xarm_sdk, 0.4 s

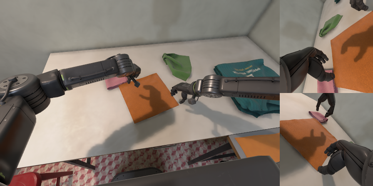R 446 -248 862, -4 7 -100, 91 42 0, 43, tips 13 12 105, 18 67 105, 4 67 105, -11 68 102, -23 69 92. L 570 -41 902, 17 22 -96, -71 70 3, 42, tips 13 -12 105, 18 -67 105, 3 -67 105, -10 -67 102, -23 -69 91. Base. Head -9 54. Camera 126 -13 1398, 57 -9 -81, -15 -99 0
right.set_servo_cartesian([445.6, -248.5, 862.1, -179.9, -4.7, 114.7])
right.set_gripper_position(451)
right.move_thumb(12.8, 11.8, 104.5)
right.move_index(17.6, 67.2, 105.3)
right.move_middle(3.5, 67.2, 105.4)
right.move_ring(-10.6, 67.6, 102.0)
right.move_little(-22.8, 68.9, 91.9)
left.set_servo_cartesian([570.3, -41.2, 901.9, 178.2, 16.1, -135.0])
left.set_gripper_position(442)
left.move_thumb(12.7, -12.1, 104.7)
left.move_index(17.7, -66.5, 105.4)
left.move_middle(3.2, -66.8, 105.3)
left.move_ring(-10.3, -66.9, 102.0)
left.move_little(-23.0, -68.9, 91.4)
base.move(0.0, 0.0, 0.0)
head.move(-8.6, 54.3)

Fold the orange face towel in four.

right.set_servo_cartesian([445.8, -248.2, 861.2, -180.0, -4.7, 114.7])
right.set_gripper_position(450)
right.move_thumb(12.6, 11.2, 104.5)
right.move_index(17.6, 67.0, 105.3)
right.move_middle(3.5, 67.0, 105.4)
right.move_ring(-10.6, 67.4, 101.9)
right.move_little(-22.9, 68.9, 91.9)
left.set_servo_cartesian([516.6, -38.2, 902.6, 180.1, 9.4, -121.1])
left.set_gripper_position(443)
left.move_thumb(12.8, -11.9, 104.7)
left.move_index(17.7, -66.2, 105.4)
left.move_middle(3.3, -66.2, 105.3)
left.move_ring(-10.2, -67.1, 102.0)
left.move_little(-23.1, -68.3, 91.4)
